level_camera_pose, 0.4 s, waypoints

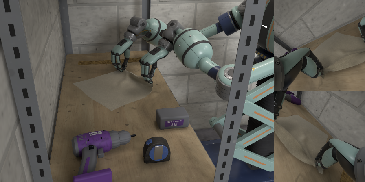R -69 519 1194, -1 100 -3, -80 -2 -60, 0, tips 15 38 125, 22 51 126, 4 48 125, -13 47 122. L 44 484 1013, -6 100 -1, 85 6 52, 0, tips 16 -36 125, 21 -49 125, 4 -46 125, -12 -47 122. Camera 534, 0 47 88, 100 0 0
R483630549499600497420498440000t500500500i500500500m500500500r500500500 L511621503494600499585506552000t500500500i500500500m500500500r500500500

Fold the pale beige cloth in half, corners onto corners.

R484629550500600498420498440000t501512496i499493498m500498499r500501500 L511621504493600498587507549000t501487496i499509497m500501499
